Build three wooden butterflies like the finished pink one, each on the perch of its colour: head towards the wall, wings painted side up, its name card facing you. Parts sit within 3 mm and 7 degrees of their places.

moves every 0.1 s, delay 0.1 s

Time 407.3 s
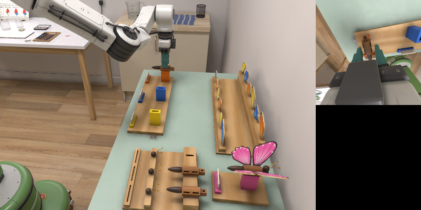C535 R507638530500600500486500401038e471582453

R505492453e495508460
R505496447500500500503e492509457
R506498446e489508457
R506499445e487507458
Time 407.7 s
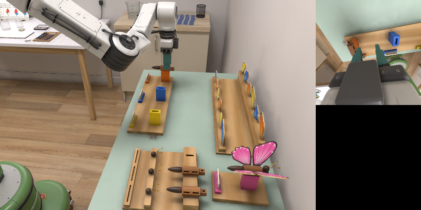C535 R509633512500600500486500401041e469584437

R506499445499499501500e486506460
R505499445e489498457
R505500446500499500500e491491454
R506500445e487492457
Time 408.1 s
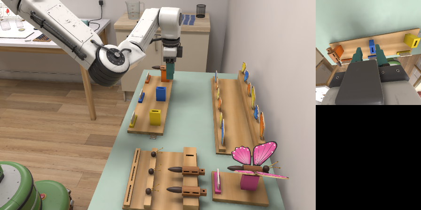C535 R511633488500600500487500401041e463586418

R506501445e483497463
R506502445e482498467
R506502445e481497469
R506502445499499500500e481495471
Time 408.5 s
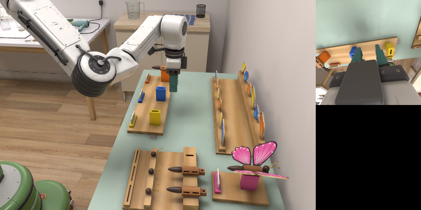C535 R514633464500600501488500401041e456584401

R505503445e481495473
R506504445e482495474
R506504445e483494476
R506504445500499500500e483493478
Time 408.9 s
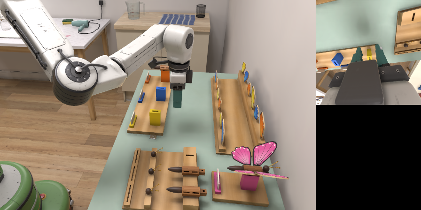C535 R516635440500600500489500401041e447582389

R505504446e484492481
R505505446e486492483
R506506445e489491485
R506507445e491491486
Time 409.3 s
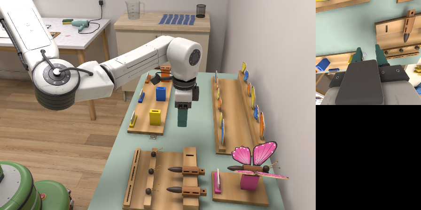C535 R518637416500600500490500401041e440579380

R506507447500499500500
R506507448e494497494
R505509455
R503514466
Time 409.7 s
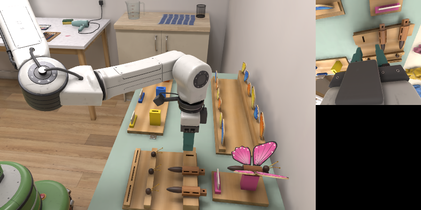C535 R520640393500600500491500400041e436576376

R502517478
R501515489
R500510497
R500504500
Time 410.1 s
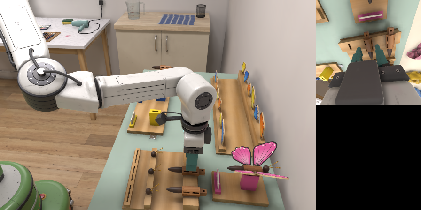C535 R521646382500600501491500400041e436576376

hold
hold
hold
R500504500
R500509500
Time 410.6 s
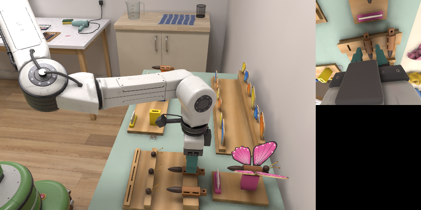C535 R521648382500600500491500400041e436577377

R500513500
R500514500
R499513500
R499509501
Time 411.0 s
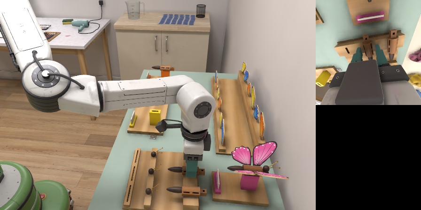C535 R521653382500600500491500400041e437579379

R500504500
hold
hold
R500499500500500500460
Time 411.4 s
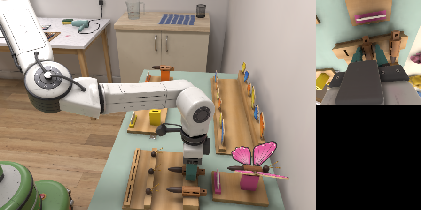C535 R521655382500600500491500400041e437580379

hold
hold
hold
hold
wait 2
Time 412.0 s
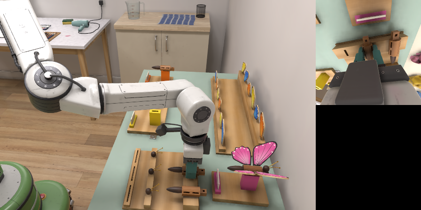C535 R521655382500600500491500400027e437580379

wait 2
R500498500
R500495500
R499488500
R499482500
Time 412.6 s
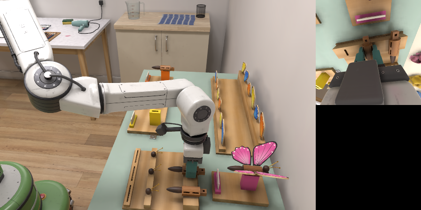C535 R521654382500600500491500400026e437579379

R500487500e499493494
R500495500
hold
hold
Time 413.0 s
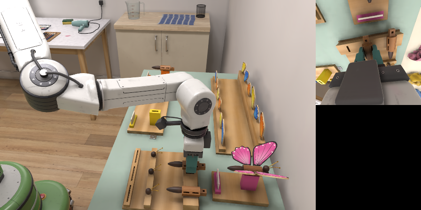C535 R521649382500600500491500400026e437577377

R499494504
R498488510
R495484524
R492485538
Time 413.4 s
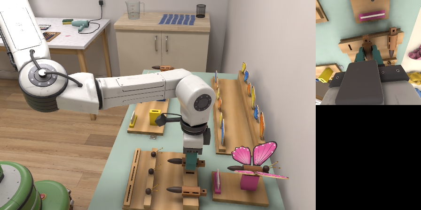C535 R521647384500600500491500400026e436577377

R490488547e498507504
R490490551500501500500e501508507
R490492552e504510510
R489493554e506510513
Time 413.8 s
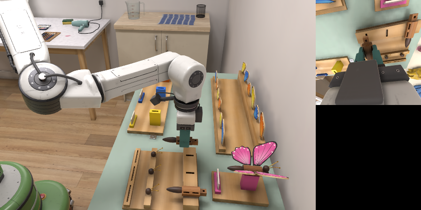C535 R517641403500600500490500400026e435580378

R489495553500501501500e508510515
R489495553e510510517
R489495553e511510518
R490494553e512509520
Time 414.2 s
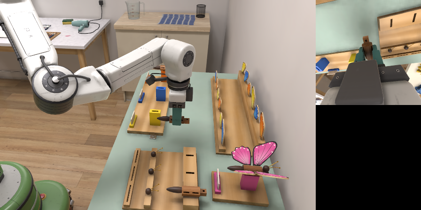C535 R513639426500600500489499401026e438585385

R489495553500501500500e514509522
R489495553e516506521
R489495553e522496517
R490495553501501500500e523494519
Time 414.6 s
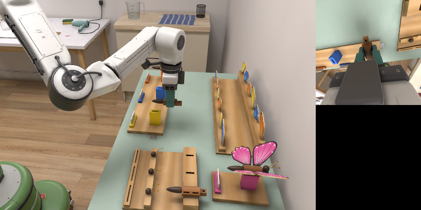C535 R509637449500600499488499401026e445588394

R490496553e522498524
R489497553e525493524
R489500550500500500500e524493525
R491502545500501500500e518499528
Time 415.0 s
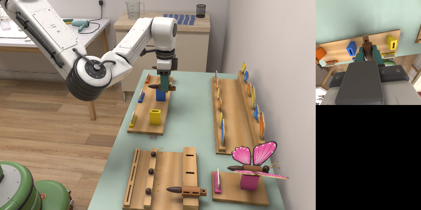C535 R504635472500600500487500401026e455585403

R493506536e510504525
R495510526e504505519
R497512514e500505511
R498512505e498504504
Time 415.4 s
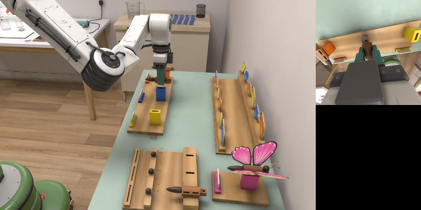C535 R502638488500600499486499401026e461586414

R499507500
hold
hold
hold
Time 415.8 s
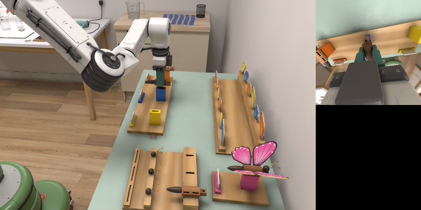C535 R501641490500600500486500401026e460587415

R501501500
R502502500
R501504501
R500505500
R500506500
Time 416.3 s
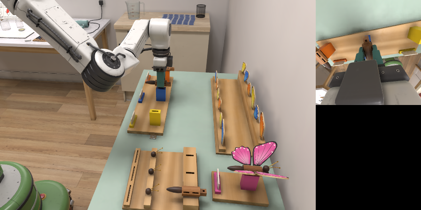C535 R502642490500600500486500401026e460587415

R500507500
R500506500
R500504500
R500502500
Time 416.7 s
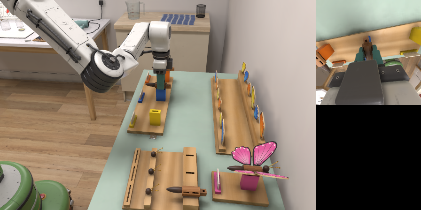C535 R501645490500600500486499401026e460588415

hold
hold
R500501500500500500512
hold
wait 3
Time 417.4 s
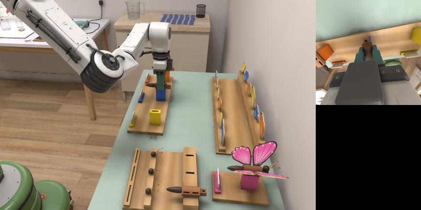C535 R502645490500600500486500401031e459588415

hold
R500495500
R500487500
R500479497
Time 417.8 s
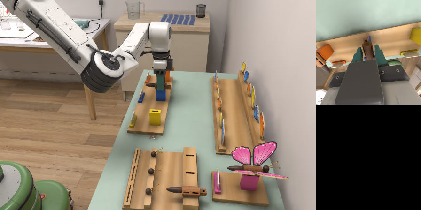C535 R502644490500600500486500401038e460588415

R501473493e505491491
R504475481500500500503e502490483
R505484466e494492474
R507492454e486494467
